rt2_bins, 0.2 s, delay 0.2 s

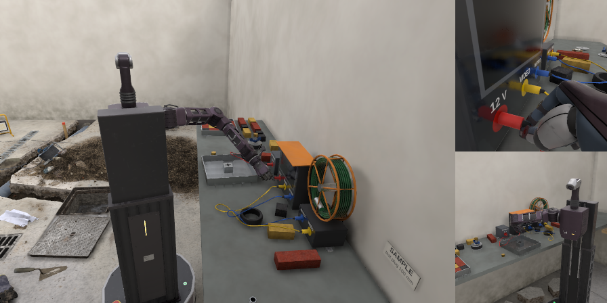R -129 -657 40, -27 -59 -76, -96 26 14, 0, tips 13 37 103, 14 44 105, 5 38 53, -8 36 47, -18 35 43. Base. Camera -1177 49 776, 83 -35 -43, -37 -93 4

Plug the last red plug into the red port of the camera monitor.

0 128 128 128 128 128 128 200 128 108 130 127 147 130 128 128 131 128 127 133 128 127 132 128 128 128
